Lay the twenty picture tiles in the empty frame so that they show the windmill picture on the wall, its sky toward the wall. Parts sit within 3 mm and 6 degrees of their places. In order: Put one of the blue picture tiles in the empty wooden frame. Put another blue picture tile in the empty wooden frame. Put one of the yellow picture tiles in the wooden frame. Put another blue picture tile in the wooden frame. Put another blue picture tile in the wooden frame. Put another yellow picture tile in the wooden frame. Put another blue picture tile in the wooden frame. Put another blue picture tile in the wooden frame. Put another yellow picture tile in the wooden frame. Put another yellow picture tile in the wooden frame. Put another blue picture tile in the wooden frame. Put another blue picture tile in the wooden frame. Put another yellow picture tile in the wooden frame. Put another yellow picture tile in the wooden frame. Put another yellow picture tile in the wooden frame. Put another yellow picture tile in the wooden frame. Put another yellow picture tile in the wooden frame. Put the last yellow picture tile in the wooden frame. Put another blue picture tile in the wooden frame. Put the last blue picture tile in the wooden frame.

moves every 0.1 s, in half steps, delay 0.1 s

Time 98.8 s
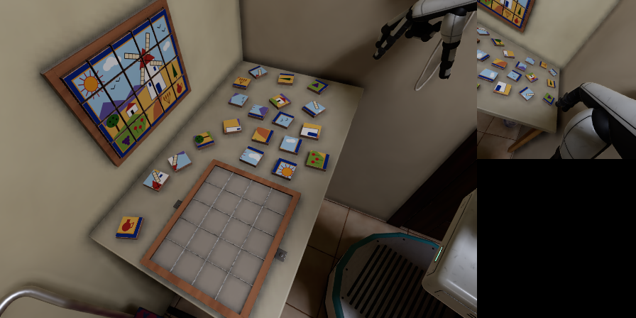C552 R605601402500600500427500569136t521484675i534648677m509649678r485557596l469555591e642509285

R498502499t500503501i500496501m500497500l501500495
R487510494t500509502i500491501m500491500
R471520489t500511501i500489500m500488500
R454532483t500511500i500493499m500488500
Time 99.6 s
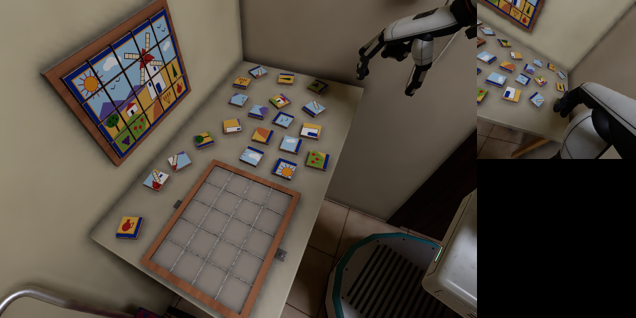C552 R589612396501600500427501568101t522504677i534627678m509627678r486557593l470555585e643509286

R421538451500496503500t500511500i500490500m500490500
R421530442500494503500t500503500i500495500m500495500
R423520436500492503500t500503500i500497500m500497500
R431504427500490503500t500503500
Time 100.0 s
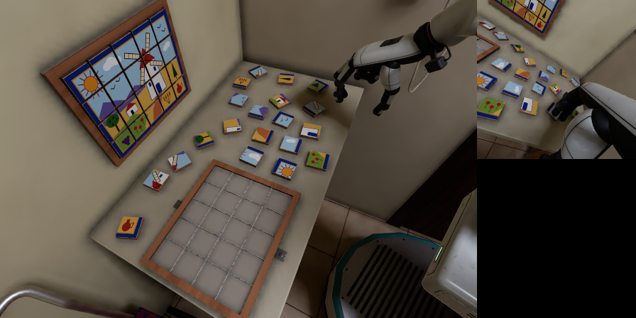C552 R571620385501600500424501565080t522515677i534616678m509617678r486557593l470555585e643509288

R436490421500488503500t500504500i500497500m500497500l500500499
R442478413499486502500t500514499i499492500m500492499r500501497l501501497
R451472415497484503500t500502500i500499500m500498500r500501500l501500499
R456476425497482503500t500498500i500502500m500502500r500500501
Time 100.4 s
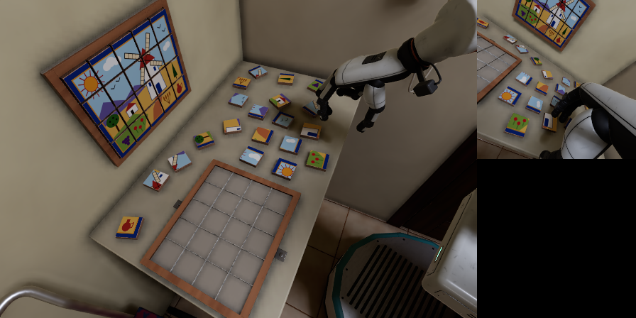C552 R558618369501600501418500558066t522523676i533611678m509611678r486557592l470556583e648509284

R463484438499482502500l500500501
R470494457497486500500
R482500475496492502500
R490500490
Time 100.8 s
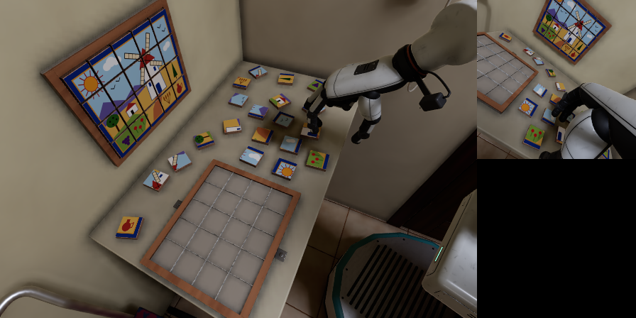C552 R550615357501600501412500548075t522518677i533615678m509615678r486557594l470556584e652510283

hold
hold
hold
hold
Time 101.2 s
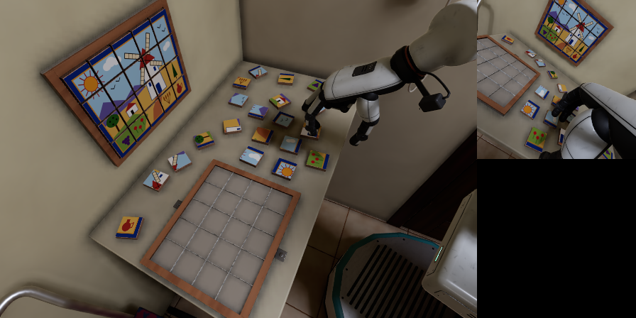C552 R549615356500600500412500547075t521518677i533615678m509615678r486557594l470556584e651510283

B501501500
B506508500
B515521500
B524533500
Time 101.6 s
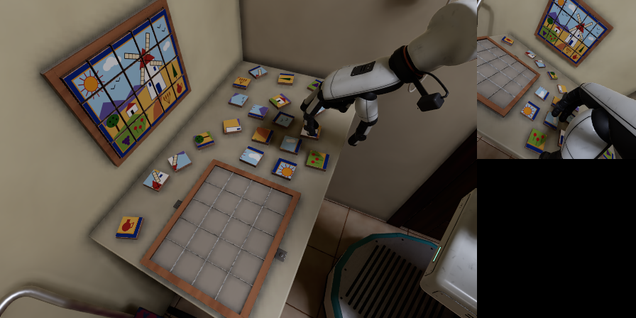C552 R547615356499600500412500548075t521518677i533615678m509615678r486557594l470556584e650510283

B529539500
B529539500
B525534500
B518524500
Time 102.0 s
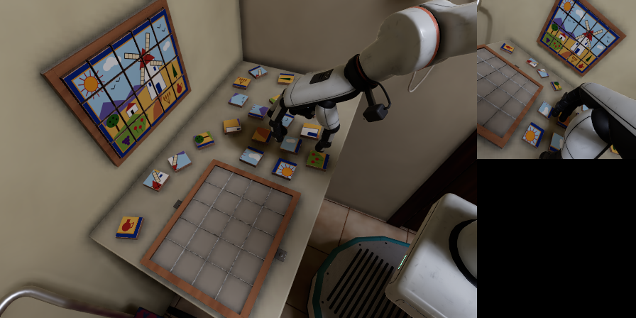C552 R526616352500600500412500547075t521518677i533615678m509615678r486557594l470556584e631510279

B508510500
hold
hold
hold
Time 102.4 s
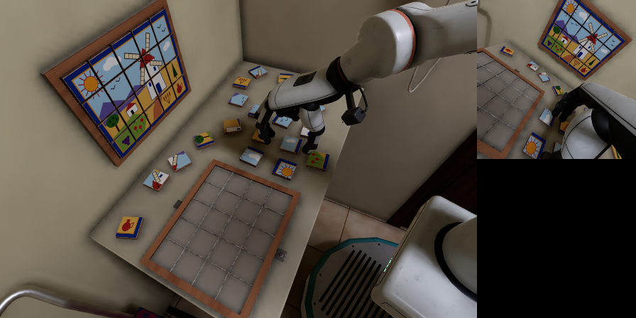C552 R521615351500600500412500547075t521518677i533615678m509615678r486557594l470556584e623510278

hold
hold
hold
hold
R502508501e500510500
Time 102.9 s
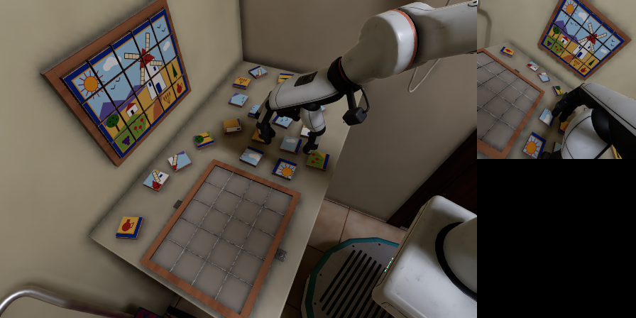C552 R521615351500600500412500547075t521518677i533615678m509615678r486557594l470556584e623510278

R502524501e500526500
R501538498e500538500
R501542498e500542500
R502536501e501540498
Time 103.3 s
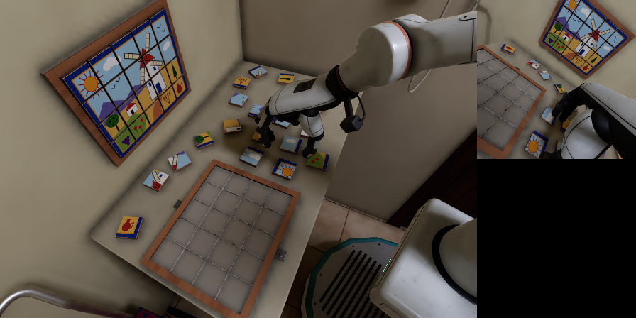C552 R521621351500600500412500547075t521518677i533615678m509615678r486557594l470556584e623514278

R502524501e501528498
hold
R500498500
hold
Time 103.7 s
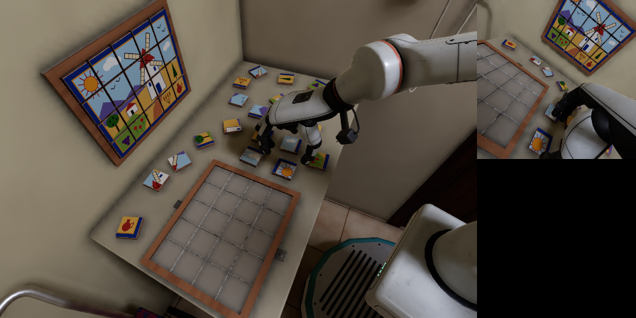C552 R521626351500600500412500547075t521518677i533615678m509615678r486557594l470556584e623520278

hold
R506528505500498500500
R511556512
R509562508500498500500
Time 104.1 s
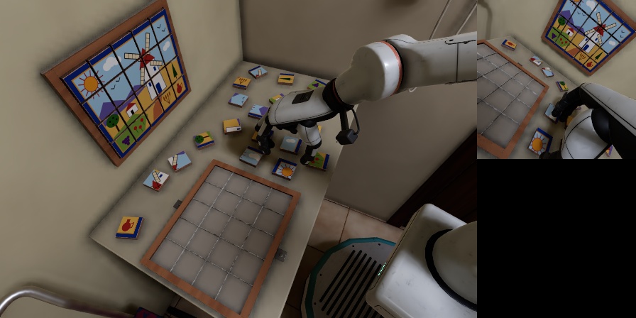C552 R521628352500600500412500547075t521518677i533615678m509615678r486557594l470556584e622520279

R505550504
R503538500
R503526500
hold
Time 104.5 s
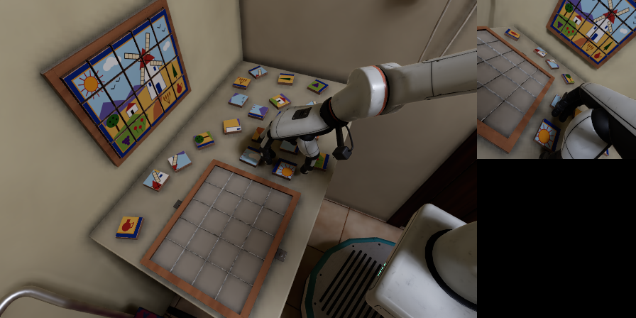C552 R522640353500600500411500546075t521518677i533615678m509615678r486557594l470556584e617519283

hold
hold
R501500498
hold
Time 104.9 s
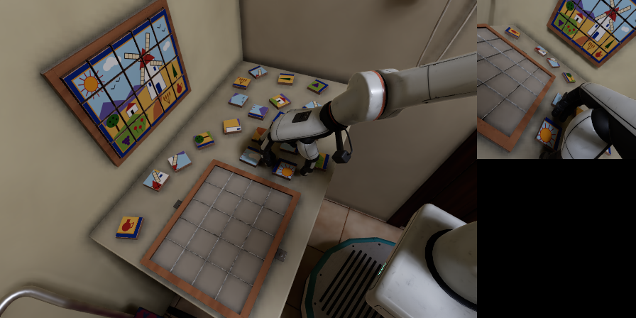C552 R522641353500600500411500546075t521518677i533615678m509615678r486557594l470556584e616519284

R500504500
R500506500
R500508500
R500508500
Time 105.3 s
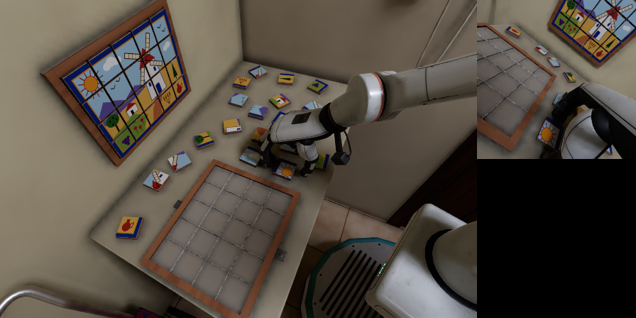C552 R522642352500600500411500546075t521518677i533615678m509615678r486557594l470556584e616519284

R500508500
R500508500
R500508500
R503508500
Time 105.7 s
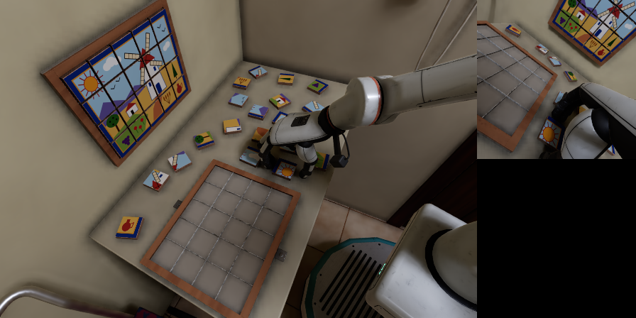C552 R522644352500600500411500546075t521518677i533615678m509615678r486557594l470556584e615519285

R502500501
hold
R501500498
hold
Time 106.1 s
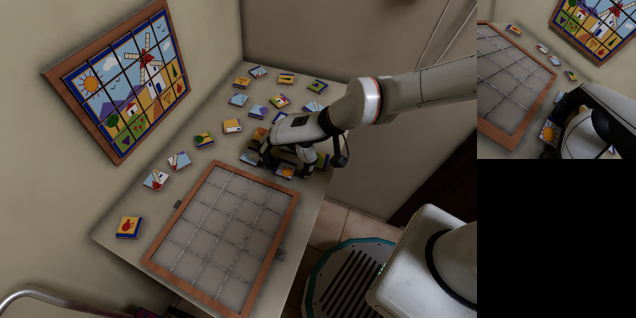C552 R522644353500600500411500546075t522518677i533615678m509615678r486557594l470556584e614519286

Rt499500500
hold
Rt500503500i500498500m500499500
R502502501t500509500i500493500m500493500
R503504503t500512500i500488500m500488500
Rt500512500i500488500m500488500
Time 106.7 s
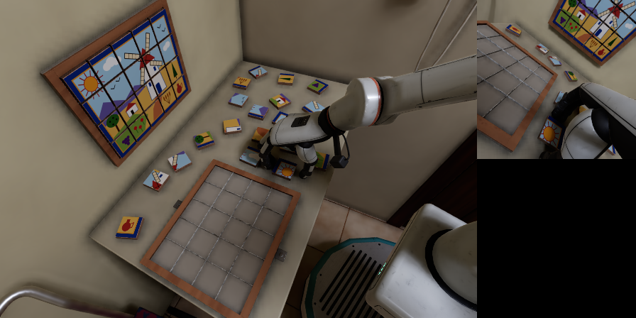C552 R522644352500600500411500546074t521519677i533614678m509614678r486557594l470556584e614519286

Rt500511500i500494500m500495500
Ri500494500m500495500
Rt500504500
Rt500502499i500498500m500499500
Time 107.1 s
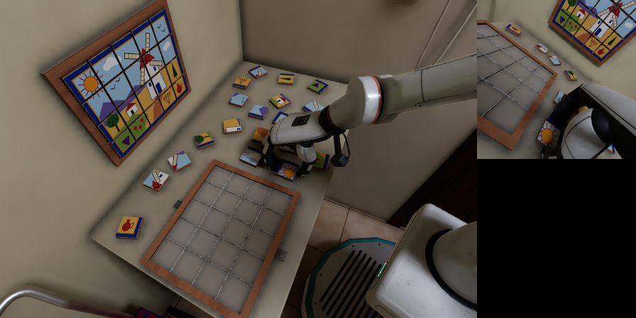C552 R522644353500600499411501546053t522528677i534603678m508602678r486557594l470556584e614519286

Rt500509498i500496499m500498499r500501498l501500498
Rt501517497i499494498m500495498r500500496l501500496
R501498498t501519496i499492498m500493497r500500496l501501496
R501488498t501519497i499491499m500492498r500500496l501501496
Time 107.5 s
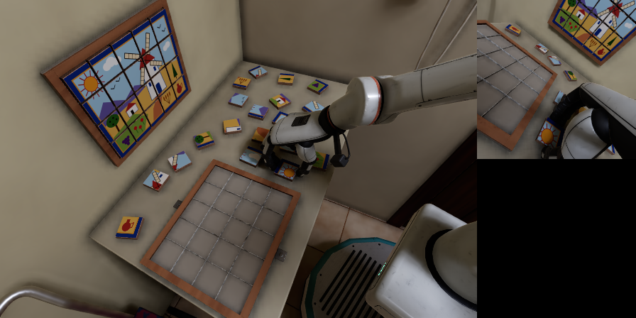C552 R522644353500600500411500546051t522529677i534601678m509601678r486557592l470556582e614519286

R500474500r500500496l501501496
R500464500i499490498r500501496
R494462495500496500500r500501496l500501497
R485468487500490500500r500501496l500501497
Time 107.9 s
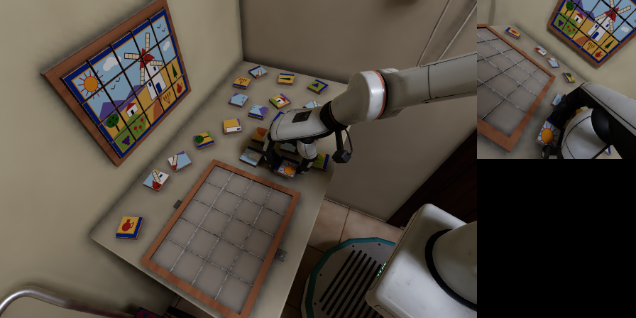C552 R522640353500600500411500546050t521530677i534601678m509601678r486557586l470557578e617519283

R471474476500482500500
R458480466500474500500r499501496l500501497
R449488458500468500500
R442496454500466500500
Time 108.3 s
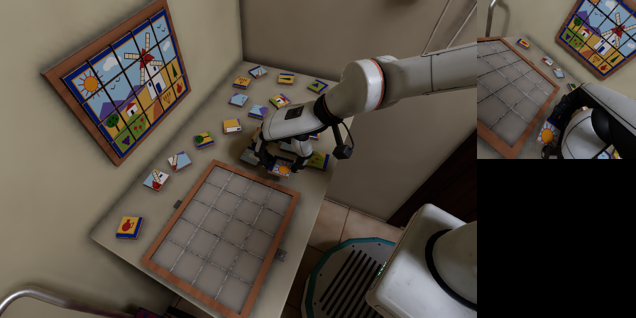C552 R516634348500600501406500534049t521529677i534600678m509600678r486558582l470558574e617519283

R439500452497464500500r500502499l500501499
R440500450497464500500
R440500450499464502500
R440500450497464503500t502518496r499502499
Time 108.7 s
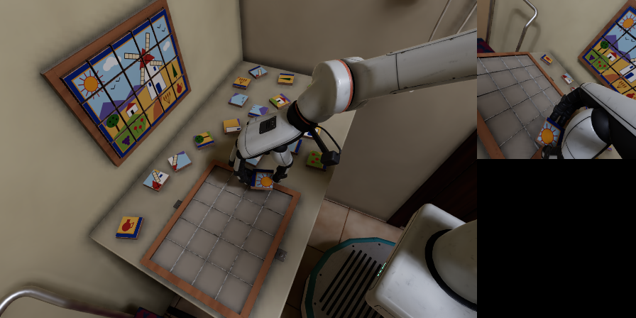C552 R503634338502600501400501508049t521529677i534600678m509600678r486560580l469560572e610519289

R440500450497462503500
R441498452497464503500
R441498452497464503500
R440500450496464502500
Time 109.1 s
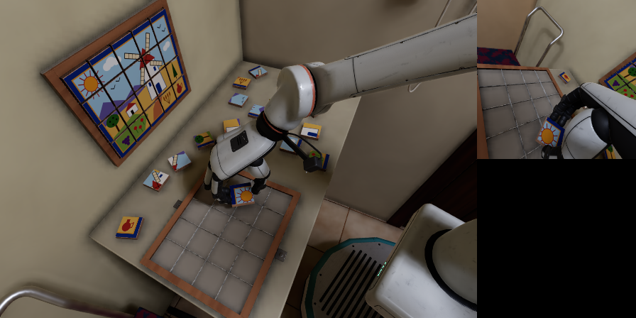C552 R489634327501600501402501480049t522530676i534601678m509600678r485561579l469560572e599520294

R440500450497464500500
R441500452499464502500
R440500450497464503500
R441500452497464503500
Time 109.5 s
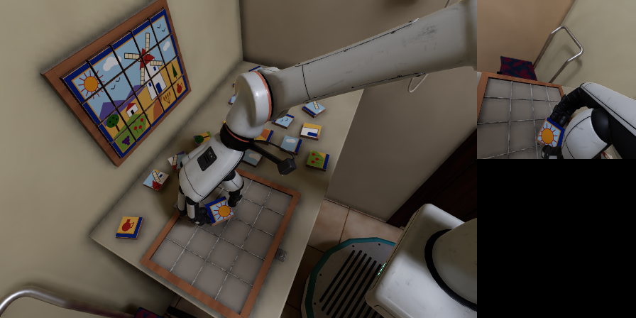C552 R476634317501600501411502453049t522530676i534601678m509600678r485561579l469560572e586524299

R440498450499464502500
R441498452499464502500
R441500452499464502500
R443500453496464502500
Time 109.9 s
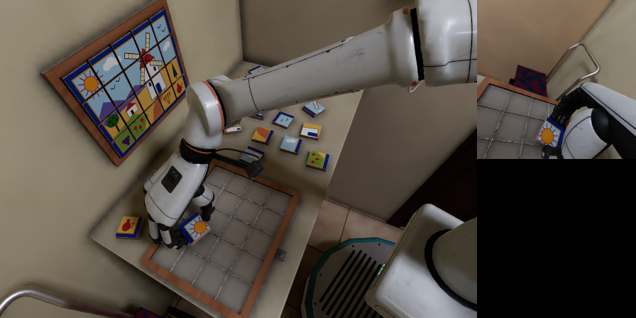C552 R464634308501600501425502434049t522530676i534601678m509600678r485561579l469560572e572530301

R449504455496468502500
R455508463499474502500
R468510473499480502500
R482508485499488502500
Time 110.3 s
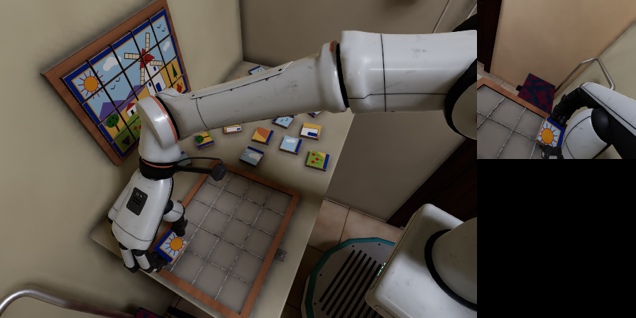C552 R450635297501600501447501415049t522530676i534601678m509600678r485561579l469560572e557540302

R494504492499494502500
hold
hold
hold
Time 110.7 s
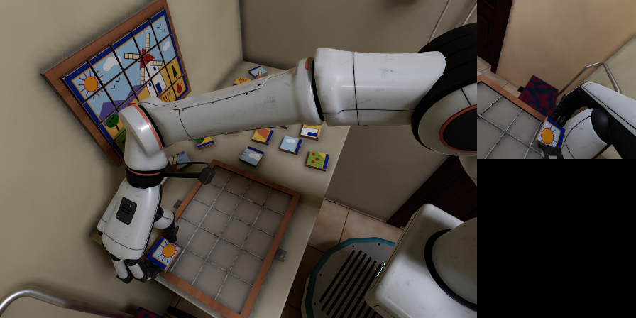C552 R447637294501600500453500412049t522530676i534601678m509600678r485561579l469560572e553543302

hold
hold
R504494501
hold
hold
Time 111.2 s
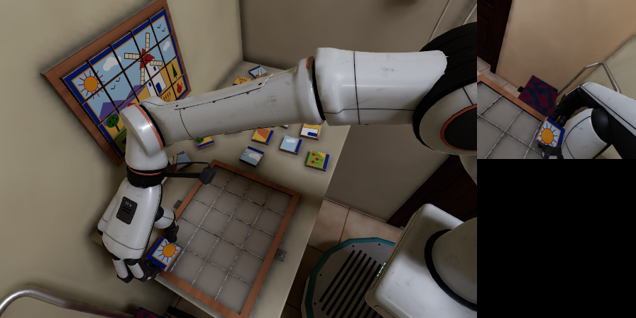C552 R447637295500600500453500412049t522530676i534601678m509600678r485561579l469560572e554543302

hold
R503496505501496498500
R507494511500492497500
R507504511493494502500
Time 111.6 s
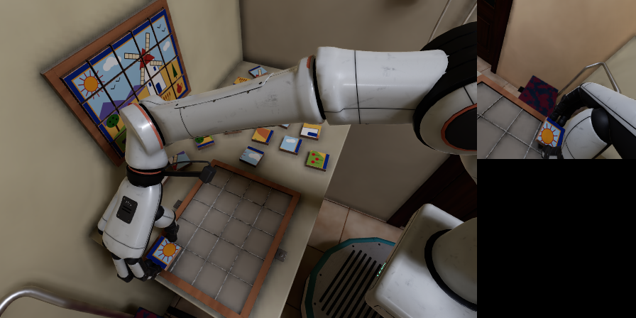C552 R447636295501600500454501411049t522530676i534601678m509600678r485561579l469560572e553543302

R506516508488498505500t502513498i499493499m500494498
R505518504488500505500t501505500i500498500m500498500
R503512503492502504500t500499500i500501500m500501500
Rt499499500i500501500m500502500
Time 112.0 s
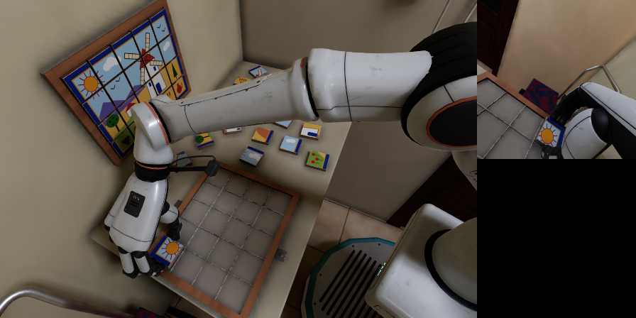C552 R448639296498600494456493410050t522529677i534601678m509600678r485561579l469560572e552545304

R503500500t500499500i500502500m500502500
Rt500498500i500502500m500502500
Ri500504500m500504500r500499502l500499502
Rm500504500r500497509l501497507
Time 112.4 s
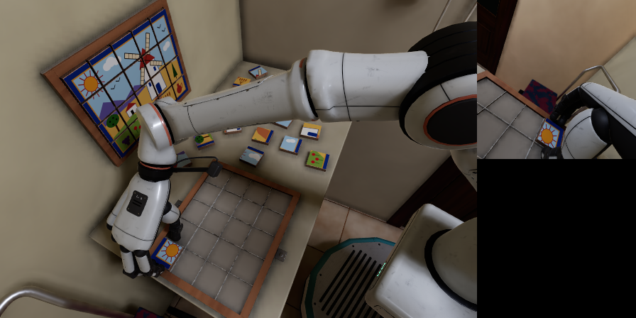C552 R448640296498600492455492411054t522527677i534603678m509603678r485561579l469560572e552545305

Rr500498506l501498505
R503494500i500502500m500502500r501496506l501498507
R503480500504500498500t500496500i500504500m500504500r501497505l500500504
R504464501508500496500l500500502
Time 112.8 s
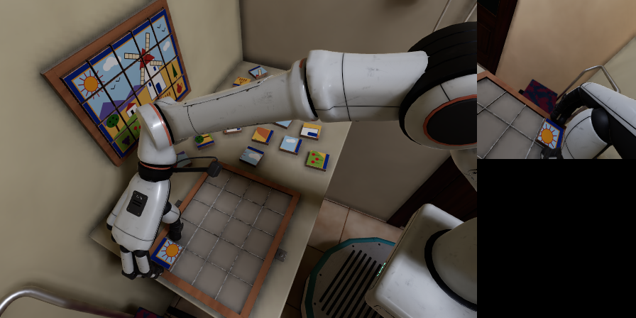C552 R448640296498600492455492411059t522526677i534607678m509607678r486558587l469557579e552545305

R511466509511500496500r500500503l501500502
R521476525508500496500t500499500r500501502l501500502
R536486548504500498500
R549490566503502500500r499501502l500499502
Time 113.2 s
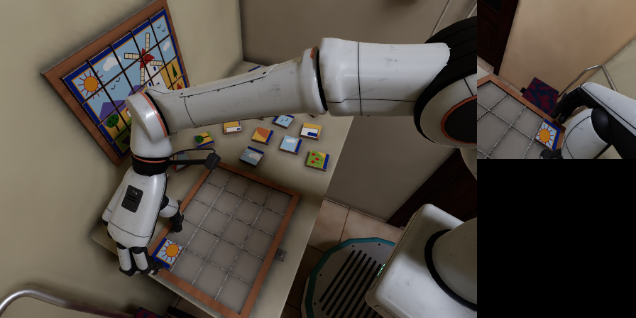C552 R450634299501600499455499411067t522522677i534610678m509610678r486556592l470557582e555542304

R558492577
R563496584500504500500
R563500586
R564500589500502497500
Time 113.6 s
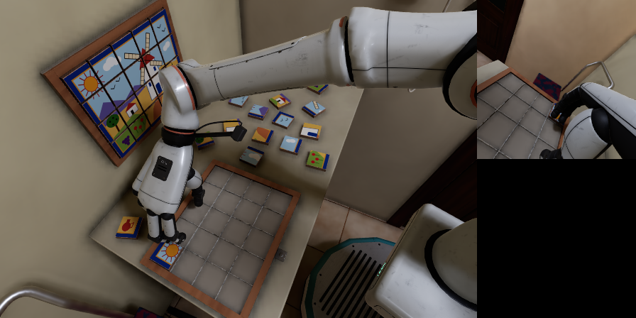C552 R462633315500600499453499411067t521522677i534610678m509610678r486557593l469556584e563537308

R564498589500502497500
R565498588501504498500
R568500587
R565500588501502498500
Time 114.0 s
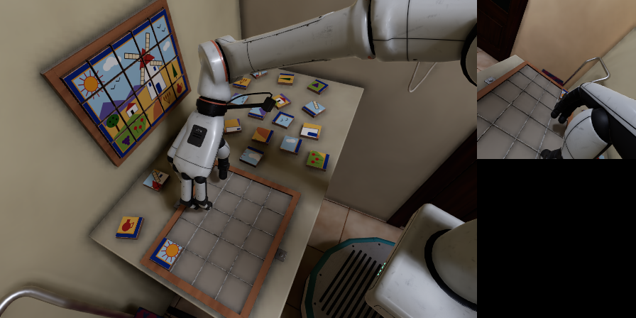C552 R476633334499600499451499413067t521522677i534610678m509610678r486557593l469556584e570535314

R562500588501504496500
R565500590
R565500588501502498500
R565500588501502498500
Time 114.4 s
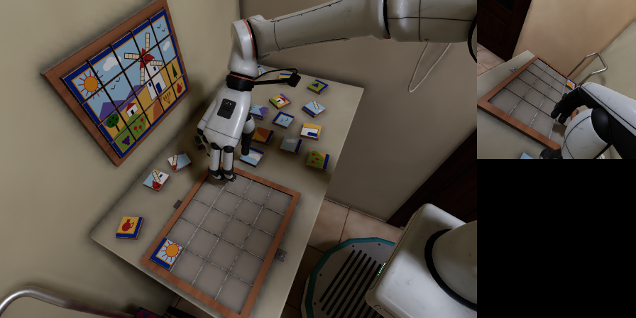C552 R490633353500600499449499414067t521522677i534610678m509610678r486557593l469556584e575534320

R565500588501504498500
R563500586
R564498589501502498500
R563500586501502498500
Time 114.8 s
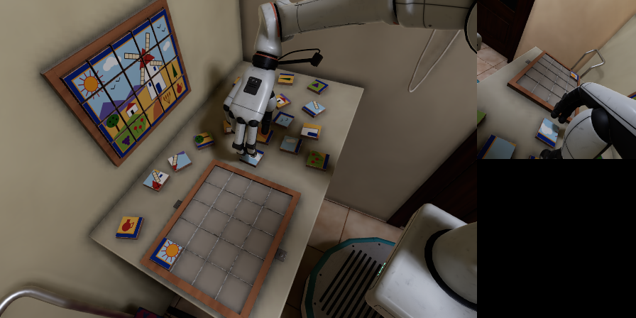C552 R503633369499600499448499415067t521522677i534610678m509610678r486557593l469556584e579536328

R565500588501504498500
R562502585
R554514573503502497500
R544524560503502497500
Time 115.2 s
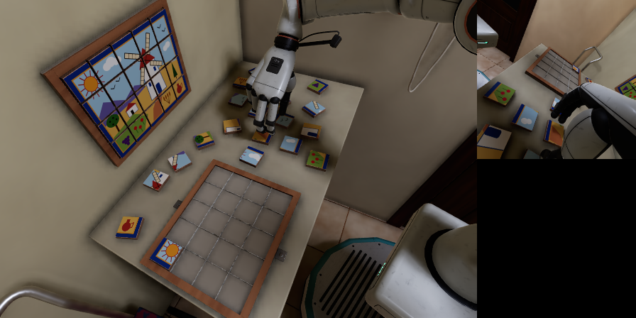C552 R519633391499600499446499416067t521522677i534610678m509610678r486557593l469556584e583540337

R528524539501502498500
R518516522
R508508509
hold
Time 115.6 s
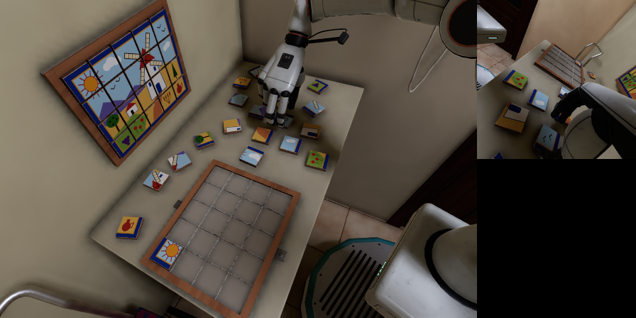C552 R526638400500600499444499417067t521522677i534610678m509610678r486557593l469556584e584545343

hold
hold
hold
hold
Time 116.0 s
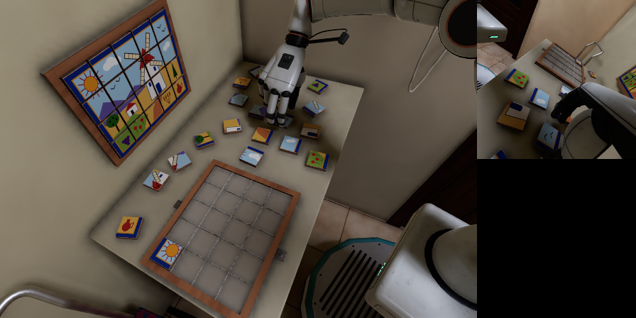C552 R526638401500600500444500417067t521522677i534610678m509610678r486557593l469556584e584545343

hold
R501500496
hold
hold
hold
